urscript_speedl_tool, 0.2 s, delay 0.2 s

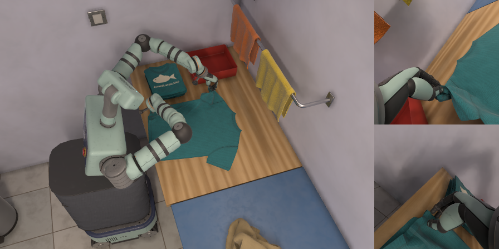R -194 1436 1107, 0 100 0, -22 0 97, 13, tips 12 26 104, 19 53 106, 3 51 105. L 126 1357 1191, 0 100 0, -100 0 -8, 0, tips 18 -44 101, 18 -51 107, 4 -35 99. Base. Camera 2265, 0 82 57, 100 0 0

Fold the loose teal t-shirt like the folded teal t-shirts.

speedl(in_tool([0.000, -0.002, 0.027, 0.00, 0.00, 0.00]), a=5) # right
rq_move(201) # right
set_thumb([0.000, 0.000, 0.000]) # right
set_index([0.000, 0.000, 0.000]) # right
set_middle([0.000, 0.000, 0.000]) # right
speedl(in_tool([0.000, 0.000, 0.000, 0.00, 0.00, 0.00]), a=5) # left
rq_move(255) # left
set_thumb([0.000, 0.000, 0.000]) # left
set_index([0.000, 0.000, 0.000]) # left
set_middle([0.000, 0.000, 0.000]) # left
set_base([0.000, 0.000, 0.00])
